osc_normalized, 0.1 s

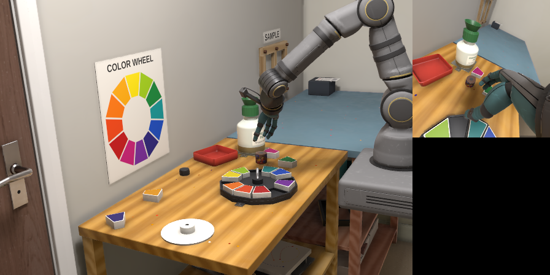R 448 37 121, 38 10 -92, -6 -99 -13, 59, tips 13 3 105, 18 75 105, 4 75 105. Base. Camera -123 1344 552, 48 -83 -29, -87 -49 -6

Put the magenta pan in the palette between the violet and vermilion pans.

[0.028, -0.150, -0.027, -0.006, 0.030, -0.004, -0.48, 0.000, 0.000, 0.000, 0.000, 0.000, 0.000, 0.000, 0.000, 0.000, 0.000, 0.000, 0.000]
